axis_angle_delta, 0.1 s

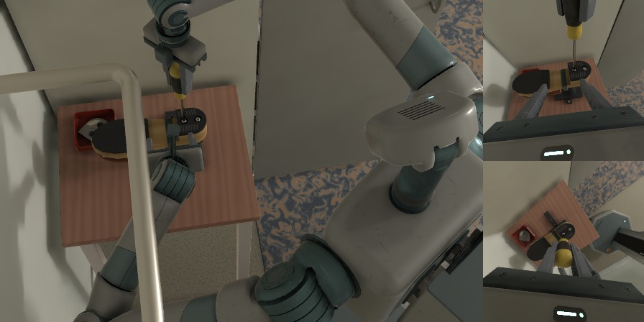R 613 40 344, 0 0 -100, -98 -18 0, 31. L 576 111 218, 61 -41 -68, -56 -83 0, 84. Base. Camera -95 530 1586, 34 -33 -88, -68 -73 1

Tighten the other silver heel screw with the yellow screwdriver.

right position: 0.0 0.0 0.4; rotation: 0.00 0.00 1.00 26.6; gripper: 0.0
left position: 0.0 0.0 0.0
base: 0.0 0.0 0.0
